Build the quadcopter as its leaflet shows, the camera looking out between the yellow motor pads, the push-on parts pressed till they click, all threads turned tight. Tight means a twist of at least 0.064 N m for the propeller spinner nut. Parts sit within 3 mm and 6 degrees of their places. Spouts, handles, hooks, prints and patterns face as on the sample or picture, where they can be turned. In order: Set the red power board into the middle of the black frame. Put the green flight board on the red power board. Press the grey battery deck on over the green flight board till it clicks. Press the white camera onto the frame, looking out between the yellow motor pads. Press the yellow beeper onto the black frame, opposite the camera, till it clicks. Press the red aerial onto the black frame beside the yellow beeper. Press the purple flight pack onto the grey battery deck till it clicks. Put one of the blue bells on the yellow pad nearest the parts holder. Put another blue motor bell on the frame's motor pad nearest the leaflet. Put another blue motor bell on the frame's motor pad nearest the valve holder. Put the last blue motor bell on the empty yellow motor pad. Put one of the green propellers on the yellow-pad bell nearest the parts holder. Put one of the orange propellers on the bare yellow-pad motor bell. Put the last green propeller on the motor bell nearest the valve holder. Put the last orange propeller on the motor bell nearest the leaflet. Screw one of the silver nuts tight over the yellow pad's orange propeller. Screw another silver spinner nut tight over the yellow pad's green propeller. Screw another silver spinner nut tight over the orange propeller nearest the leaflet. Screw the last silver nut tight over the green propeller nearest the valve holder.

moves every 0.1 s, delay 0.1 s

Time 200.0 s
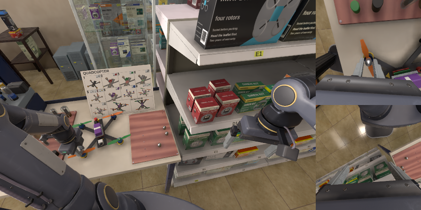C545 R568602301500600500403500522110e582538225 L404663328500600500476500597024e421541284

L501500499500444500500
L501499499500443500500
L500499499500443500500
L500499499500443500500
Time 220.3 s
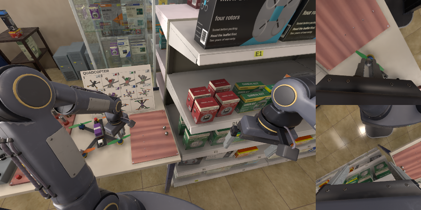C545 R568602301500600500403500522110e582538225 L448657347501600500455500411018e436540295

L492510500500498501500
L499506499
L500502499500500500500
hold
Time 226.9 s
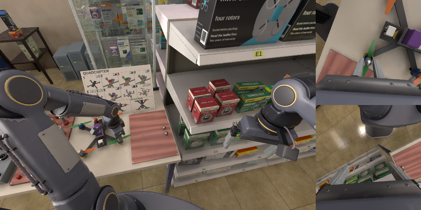C545 R568602301500600500403500522110e582538224 L447662347500600500423500564025e428544300

L500499499501446500500
L500499499501445500500
L500499498500446500500
L500500499500446499500
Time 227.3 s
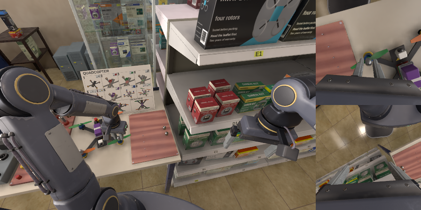C545 R568602301500600500403500522110e582538224 L447662347500600500400500491025e432543300

L500500499500447499500
L499500499500446500500
L500499499500446500500
L500499499500445500500
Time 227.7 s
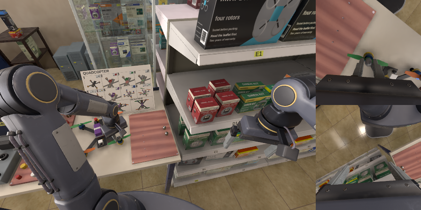C545 R568602301500600500403500522110e582538224 L447663347500600500436500423025e437542300

L500499499500446500500e509498500
L500499499500445500500
L500500499500447500500
L500500499500446500500
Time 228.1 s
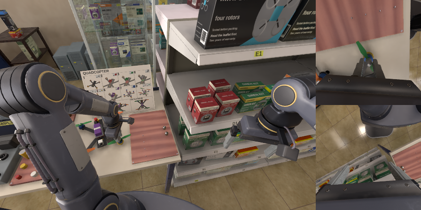C545 R568602301500600500403500522110e582538224 L447662347500600500510500400025e442541301

L500500499500446500500
L500499499501449500500
L500499499501468500500
L500499499500488500500
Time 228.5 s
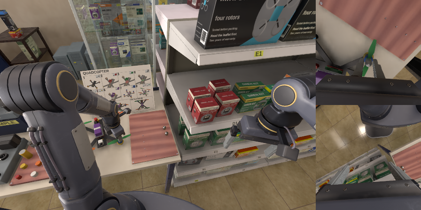C545 R568602301500600500403500522110e582538224 L447662347500600501576500435025e447540301

hold
L499500499500501500475
hold
L500499499
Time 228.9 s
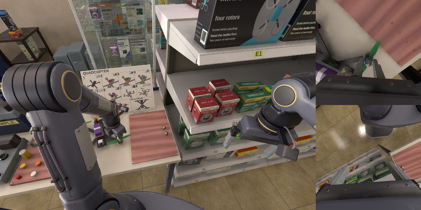C545 R568602301500600500403500522110e582538224 L447663347500600500577500436025e447540301

hold
hold
L500499499
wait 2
L500499499500522500500
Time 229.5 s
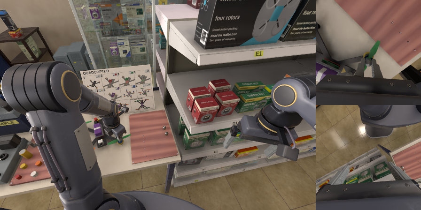C545 R568602301500600500403500522110e582538224 L447663347500600500577500436018e447540301

L500499499500544500500
L500499499500552500500
L500499499500554500500
L500499499500555500500
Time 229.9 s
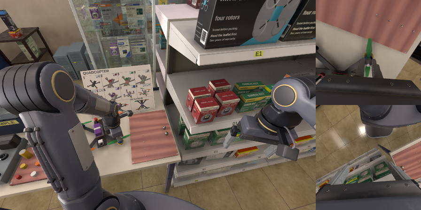C545 R568602301500600500403500522110e582538224 L447663347500600500527500404018e442541301

L500499499500554500500
L500499499500554500500
L500499499500554500500
L500499499500554500500
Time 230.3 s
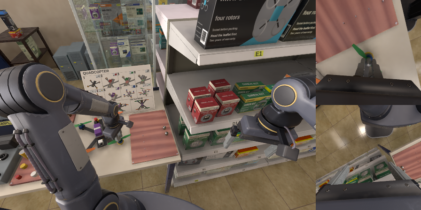C545 R568602301500600500403500522110e582538224 L447663347500600500450500413018e437542300

L500499499500555500500
L500499499500554500500
L500499499500554500500
L500499499501554500500
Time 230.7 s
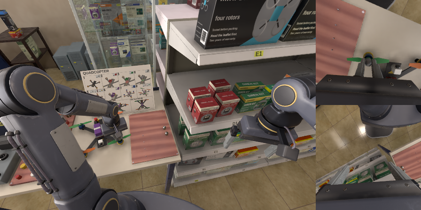C545 R568602301500600500403500522110e582538224 L447663347500600500403500474018e432543300

L500499499501555500500
L500499499500554500500
L500499499500555500500
L500499499500554500500
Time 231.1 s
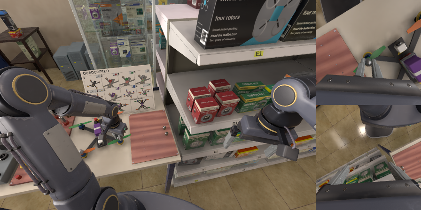C545 R568602301500600500403500522110e582538224 L447663347500600500414500551018e428544300

L500499499500555500500
L500499499500554500500e488504499
L500499499500556500500
L500499498501554500500
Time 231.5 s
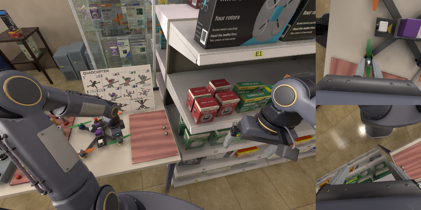C545 R568602301500600500403500522110e582538224 L447663347500600500476500597018e424546300

L500499498501555500500
L500499499500554500500
L500499499500555500500
L500499499501555500500
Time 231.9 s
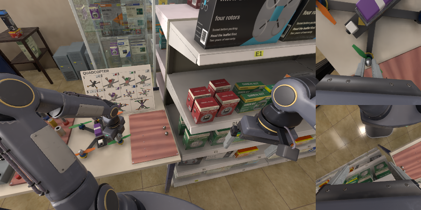C545 R568601301500600500403500522110e582538224 L447663347500600500552500585018e420548300

L500499499501555500500
L500499499500555500500
L500499499500551500510
L500499499501531500507
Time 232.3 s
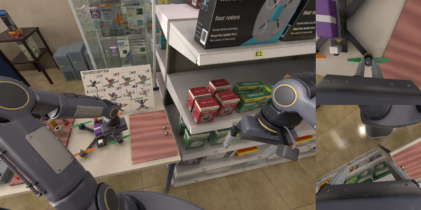C545 R568601301500600500403500522110e582538224 L447663347500600500599500514018e417549300

L500499499501513500500
hold
hold
hold
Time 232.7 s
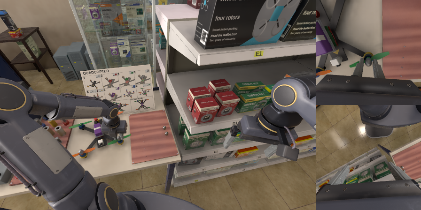C545 R568602301500600500403500522110e582538224 L447663347500600500600500503025e417549299

L500499499500478500500
L500499499500456500500
L500499499500447500500
L500499499500446500500
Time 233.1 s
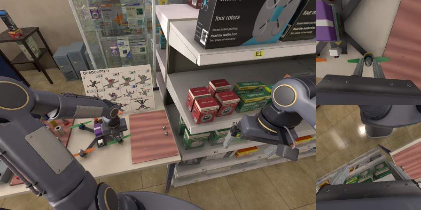C545 R568602301500600500403500522110e582538224 L447663347500600500586500551025e419548299

L500499499500446500500
L500499499500445500500
L499499499500445500500
L499499499500446500500
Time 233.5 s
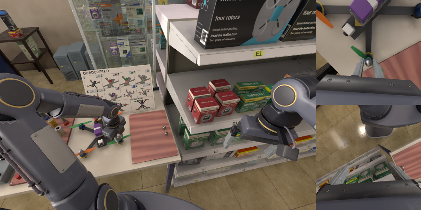C545 R568602301500600500403500522110e582538224 L447663347500600500516500599025e423546299

L500500499500446500500
L500500499500445500500
L500499499500447500500
L500499499500446500500
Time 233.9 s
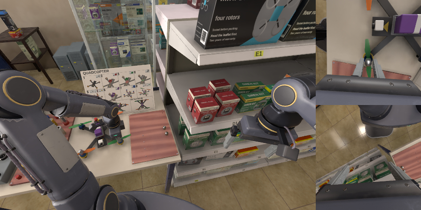C545 R568602301500600500403500522110e582538224 L447663347500600500449500586025e427545300

L500499499500446500500e505498500
L500499499500446500500
L500500499500447500500
L501500499501447500500
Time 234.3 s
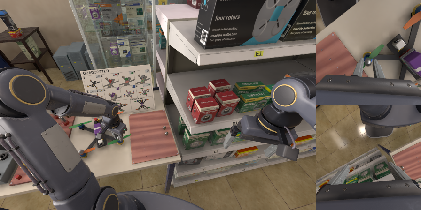C545 R568601301500600500403500522110e582538224 L447663347500600500403500525025e430544300

L500499499501446500500
L500499498500445500500
L500499499500446499500
L500499499500446499500
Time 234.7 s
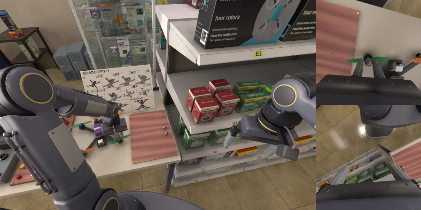C545 R568601301500600500403500522110e582538224 L447663347500600500415500448025e434542300

L500499499500447500500
L500499499500446500500
L500499499500445500500
L500499499500446500500
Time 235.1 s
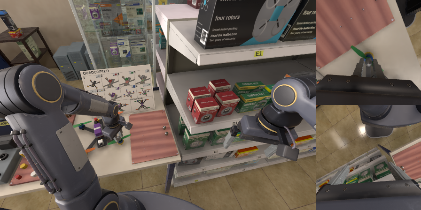C545 R568601301500600500403500522110e582538224 L447662347500600500476500403025e438541300

L500500499500446500500
L500500499500447500500
L500499499500445500500
L500499499500450500500
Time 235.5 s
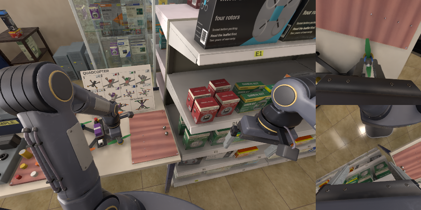C545 R568601301500600500403500522110e582538224 L447662347500600500560500420025e445540301

L499499499500468500500
Le499500500
hold
L500500498501500500475
